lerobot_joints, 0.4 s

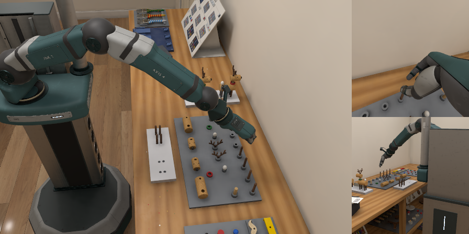R joints -72 58 67 11 39, 262 745 949, -30 33 -90, 74 67 0, 9, tips 15 30 124, 15 64 125, 6 43 74. Torso joints 673. Base. Camera 891 403 1707, -70 10 -71, 13 99 2
{"j1.pos": -72.4, "j2.pos": 58.4, "j3.pos": 66.7, "j4.pos": 10.7, "j5.pos": 39.3, "grip.pos": 9, "thumb_x.pos": 14.9, "thumb_y.pos": 29.8, "thumb_z.pos": 124.2, "index_x.pos": 15.3, "index_y.pos": 64.0, "index_z.pos": 125.5, "middle_x.pos": 6.1, "middle_y.pos": 43.3, "middle_z.pos": 74.2, "t1.pos": 672.9, "forward.pos": 0.0, "left.pos": 0.0, "turn_left.pos": 0.0}

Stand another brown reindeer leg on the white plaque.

{"j1.pos": -72.3, "j2.pos": 59.6, "j3.pos": 66.3, "j4.pos": 10.0, "j5.pos": 39.3, "grip.pos": 9, "thumb_x.pos": 14.7, "thumb_y.pos": 29.9, "thumb_z.pos": 124.2, "index_x.pos": 14.8, "index_y.pos": 64.7, "index_z.pos": 125.9, "middle_x.pos": 6.0, "middle_y.pos": 43.4, "middle_z.pos": 73.8, "t1.pos": 672.8, "forward.pos": 0.1, "left.pos": 0.0, "turn_left.pos": 0.0}
